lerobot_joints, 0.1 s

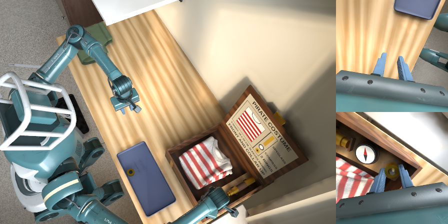R joints 112 63 -116 71 -79 87 50, 498 -491 74, 0 0 -100, -71 -70 0, 32. L joints 114 21 -93 104 -68 90 -8, 381 28 163, 1 0 -100, -100 1 -1, 28. Torso joints 250. Base. Camera 221 -516 1284, 25 36 -90, 87 -48 5
{"right_j1.pos": 111.5, "right_j2.pos": 63.2, "right_j3.pos": -116.1, "right_j4.pos": 70.7, "right_j5.pos": -78.7, "right_j6.pos": 87.1, "right_j7.pos": 50.3, "right_grip.pos": 29, "left_j1.pos": 113.9, "left_j2.pos": 21.4, "left_j3.pos": -93.3, "left_j4.pos": 104.5, "left_j5.pos": -67.6, "left_j6.pos": 89.5, "left_j7.pos": -8.0, "left_grip.pos": 25, "t1.pos": 250.4, "forward.pos": 0.0, "left.pos": 0.0, "turn_left.pos": 0.0}

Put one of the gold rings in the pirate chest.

{"right_j1.pos": 110.6, "right_j2.pos": 63.3, "right_j3.pos": -116.1, "right_j4.pos": 70.9, "right_j5.pos": -78.8, "right_j6.pos": 86.1, "right_j7.pos": 50.4, "right_grip.pos": 23, "left_j1.pos": 113.9, "left_j2.pos": 21.4, "left_j3.pos": -93.3, "left_j4.pos": 104.5, "left_j5.pos": -67.6, "left_j6.pos": 89.5, "left_j7.pos": -8.0, "left_grip.pos": 25, "t1.pos": 250.4, "forward.pos": 0.0, "left.pos": 0.0, "turn_left.pos": 0.0}
